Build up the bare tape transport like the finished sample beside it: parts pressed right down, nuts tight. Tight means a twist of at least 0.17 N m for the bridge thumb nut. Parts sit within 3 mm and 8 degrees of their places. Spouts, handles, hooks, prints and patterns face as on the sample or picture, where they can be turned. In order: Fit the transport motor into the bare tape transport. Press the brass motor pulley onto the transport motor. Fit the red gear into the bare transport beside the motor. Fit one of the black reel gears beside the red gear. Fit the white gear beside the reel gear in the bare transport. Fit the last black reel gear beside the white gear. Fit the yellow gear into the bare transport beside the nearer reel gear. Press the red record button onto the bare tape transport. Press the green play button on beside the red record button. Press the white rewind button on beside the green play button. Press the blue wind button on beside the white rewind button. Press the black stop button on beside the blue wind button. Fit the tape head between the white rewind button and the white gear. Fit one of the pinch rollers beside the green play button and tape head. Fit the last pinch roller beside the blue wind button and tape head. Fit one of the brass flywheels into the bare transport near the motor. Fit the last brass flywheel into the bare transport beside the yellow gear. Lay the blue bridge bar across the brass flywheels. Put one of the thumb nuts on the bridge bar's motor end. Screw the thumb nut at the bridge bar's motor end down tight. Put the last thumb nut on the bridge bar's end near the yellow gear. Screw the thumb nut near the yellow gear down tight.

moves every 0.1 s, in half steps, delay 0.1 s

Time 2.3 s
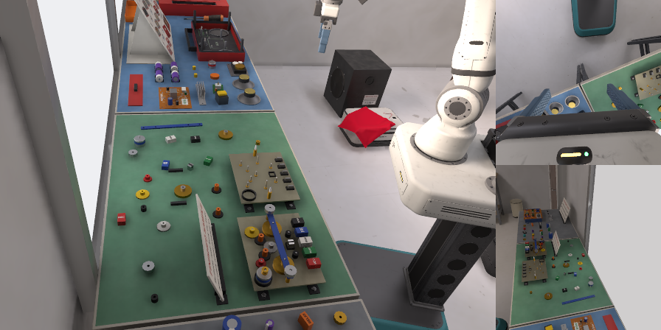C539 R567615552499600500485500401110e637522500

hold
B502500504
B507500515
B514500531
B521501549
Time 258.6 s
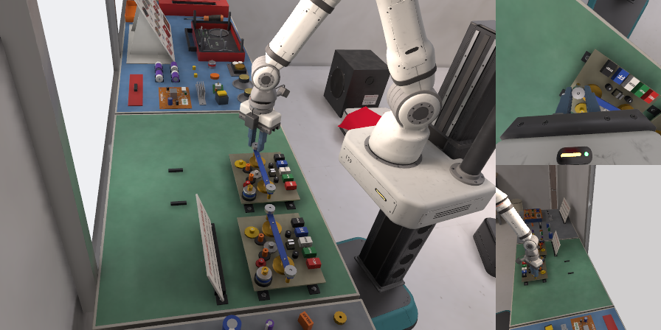C539 R519668480500600500567500426023e570531479

R499498498503608501500
R499498498502608499500
R499498498500610500500
R499498498501610502500
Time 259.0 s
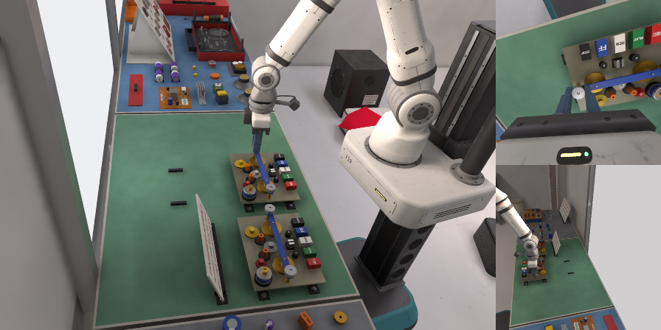C539 R519668480500600500494500400023e570531479

R499498498503608501500
R499498498502608499500
R499498498500608500500
R499498498500608500500
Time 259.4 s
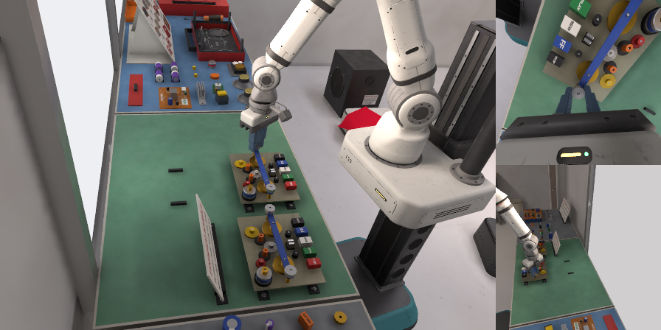C539 R519668480500600500424500435023e570531479

R499498498502602499500
R499498498502578499500
R499498498500552500500
R499498498500540500500
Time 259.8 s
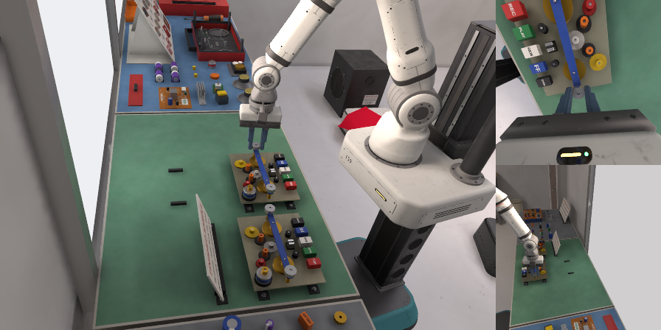C539 R519668480500600500400500500023e570531479

R499498498500538500500
R499498498500536500500
R499498498500536500500
R499498498500536500500
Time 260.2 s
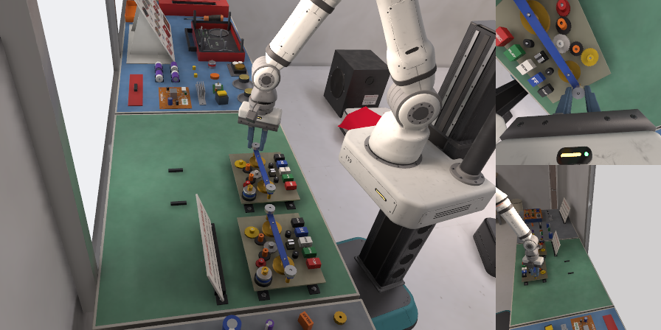C539 R519668480500600500404500528023e570531479

R499498498500536500500
R499498498500536500500
R499498498502538499500
R499498498502538499500
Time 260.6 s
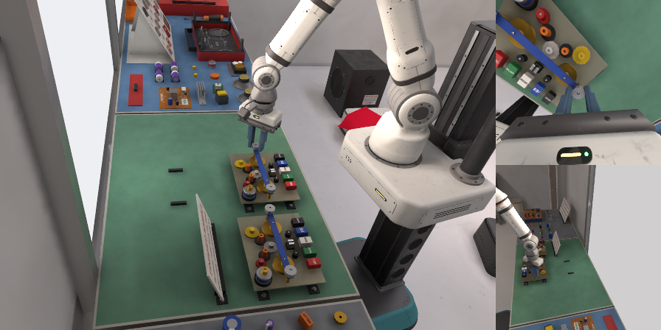C539 R519668480500600500414500551023e570531479

R499498498500534500500
R499498498500522500500
hold
hold
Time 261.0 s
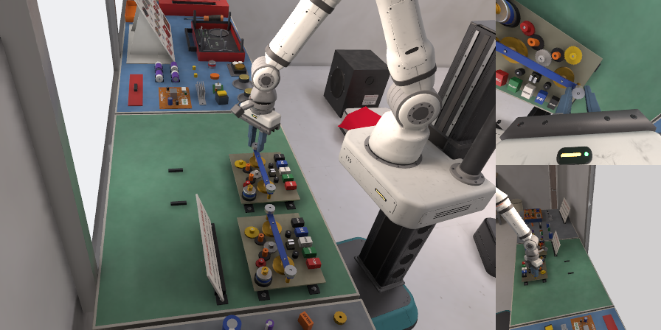C539 R519668480500600500427500569023e570531479

R499498498498504501514
hold
hold
hold
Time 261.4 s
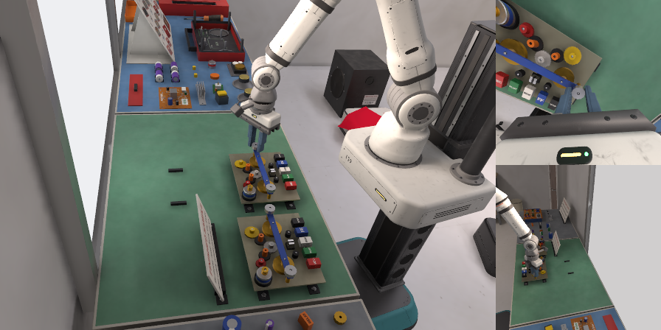C539 R519668480500600500428500570029e570531479

hold
hold
R501490502
R499476503
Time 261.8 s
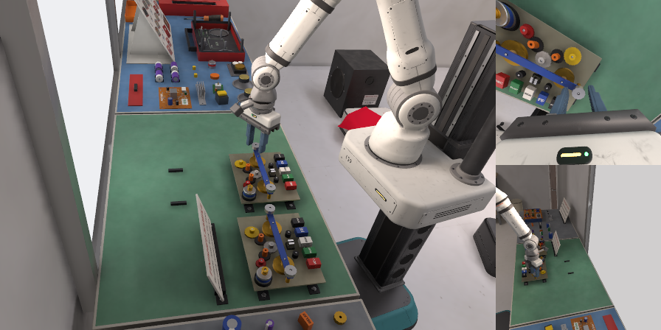C539 R519668479500600500429500570037e570531479

R494456511
R490442522500500500523
R482432538
R476430550
